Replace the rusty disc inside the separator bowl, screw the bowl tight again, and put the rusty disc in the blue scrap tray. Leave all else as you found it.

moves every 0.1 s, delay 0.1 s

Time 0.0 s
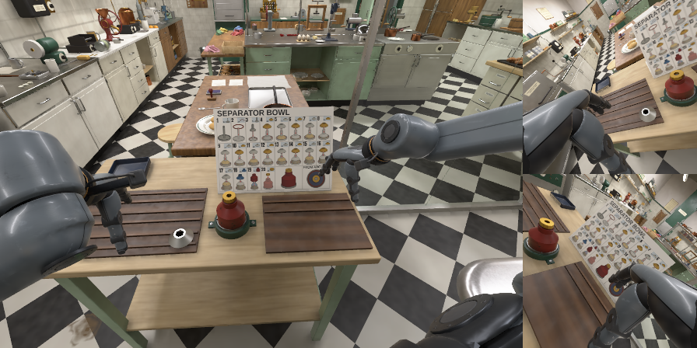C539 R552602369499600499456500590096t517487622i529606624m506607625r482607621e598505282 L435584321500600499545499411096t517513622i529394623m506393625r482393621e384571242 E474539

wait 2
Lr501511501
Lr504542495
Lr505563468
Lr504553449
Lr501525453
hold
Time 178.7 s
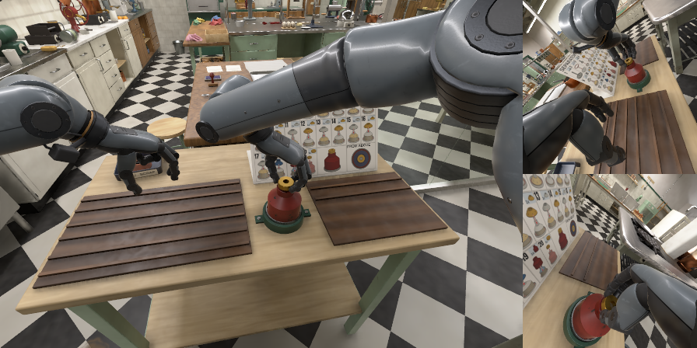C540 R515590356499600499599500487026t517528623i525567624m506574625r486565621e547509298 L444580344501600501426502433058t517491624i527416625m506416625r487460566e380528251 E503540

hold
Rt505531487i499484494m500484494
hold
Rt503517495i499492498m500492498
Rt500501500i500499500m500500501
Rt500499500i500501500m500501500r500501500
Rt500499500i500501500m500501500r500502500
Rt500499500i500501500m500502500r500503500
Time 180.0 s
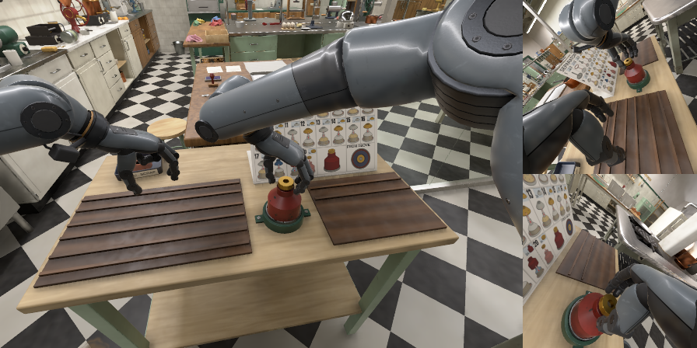C540 R515590356500600499599500485052t517513623i527580625m506583625r485578621e547509299 L444580344501600501426502433058t517491624i527416625m506416625r487460566e380528251 E503540

Rm500498500
Ri500498500
Ri500498500
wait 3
R500497500
R500490500
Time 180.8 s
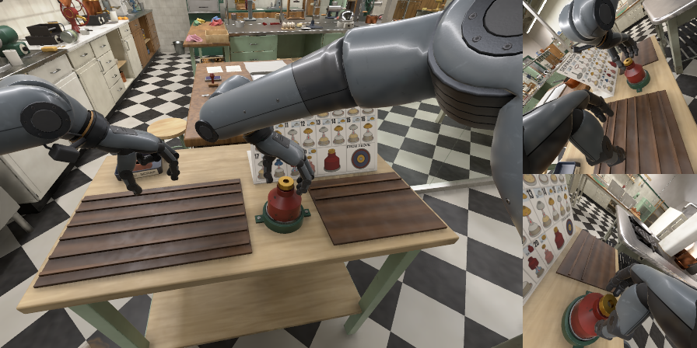C540 R515590356500600499599500485055t517511623i527582624m506583625r484583621e547509299 L444580344501600501426502433058t517491624i527416625m506416625r487460566e380528251 E503540

R500480499e501490494
R501470498e502486491
R506465495e507483489
R512466490e512479485
R519473484e512474479
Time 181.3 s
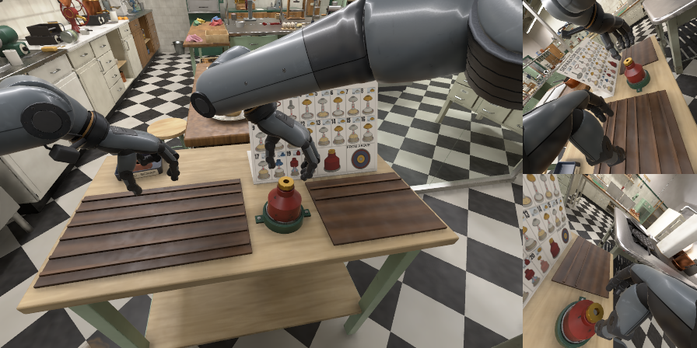C540 R517576354500600499599500485055t517511623i527582624m506583625r484583621e549503295 L444580344501600501426502433058t517491624i527416625m506416625r487460566e380528251 E503540

R524481479e517473476
R527485476499500500500e523477477
R528488476e526482479
R524491480e523487482
R518493486e517492486
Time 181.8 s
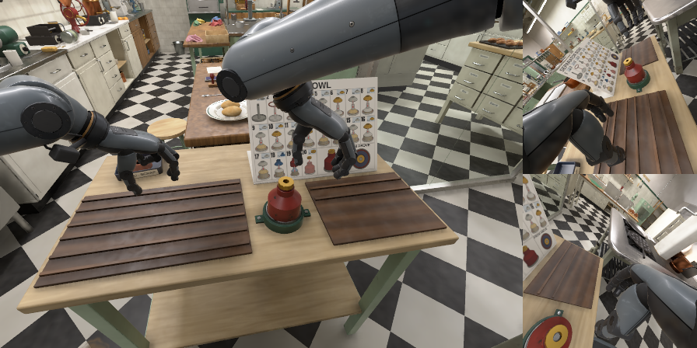C540 R530567343499600499599501485055t517511623i527582624m506583625r484583621e560491283 L444580344501600501426502433058t517491624i527416625m506416625r487460566e380528251 E503540

R510496491
hold
hold
R500500501500500500500
hold
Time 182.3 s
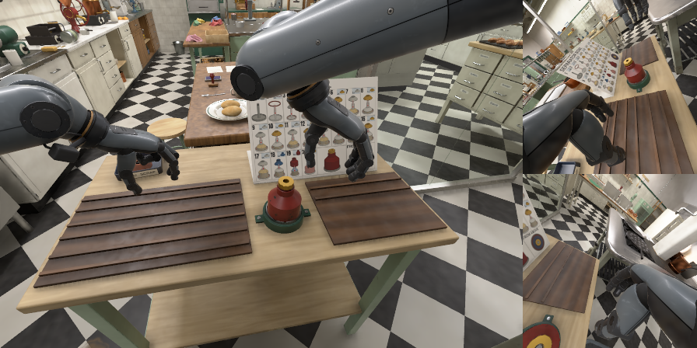C540 R534565340500600499599500485055t517511623i527582624m506583625r484583621e565488279 L444579344501600501426502433058t517491624i527416625m506416625r487460566e380528251 E503540

hold
R500500499
hold
hold
hold
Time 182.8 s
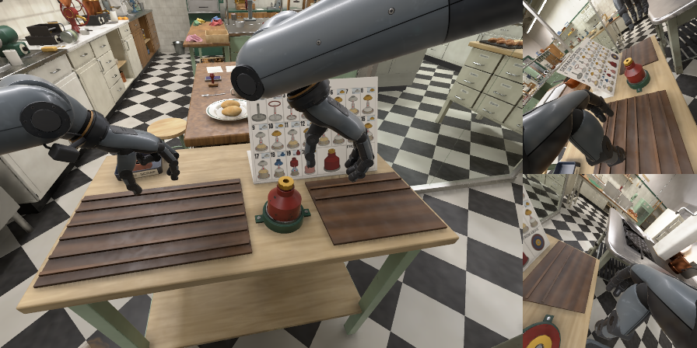C540 R534565340499600499599500485055t517511623i527582624m506583625r484583621e565488279 L444579344501600501426502433058t517491624i527416625m506416625r487460566e380528251 E503540

hold
hold
hold
hold
hold
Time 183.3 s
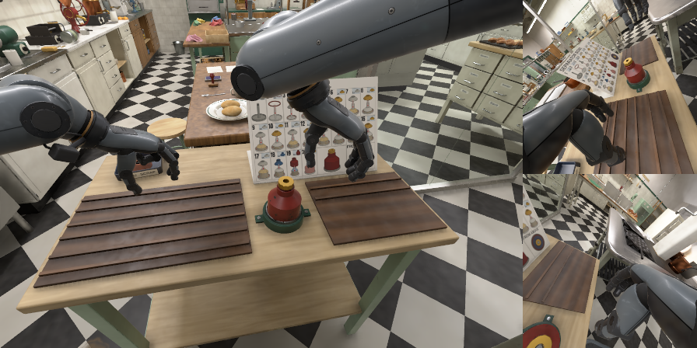C540 R534565340499600499599500485055t517511623i527582624m506583625r484583621e565488279 L444579344501600501426502433058t517491624i527416625m506416625r487460566e380528251 E503540

done
